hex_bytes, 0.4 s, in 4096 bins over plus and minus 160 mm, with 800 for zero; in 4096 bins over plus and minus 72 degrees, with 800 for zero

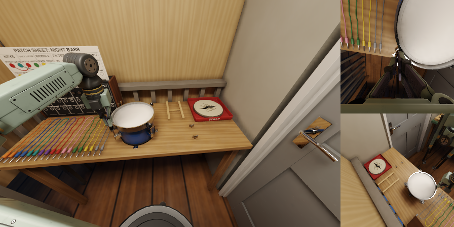R -281 352 378, 0 100 0, 96 0 26, 3. Head -16 39. Camera 533, 0 63 78, 100 0 0

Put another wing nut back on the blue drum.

7FE8017F6802801B18FFF800800
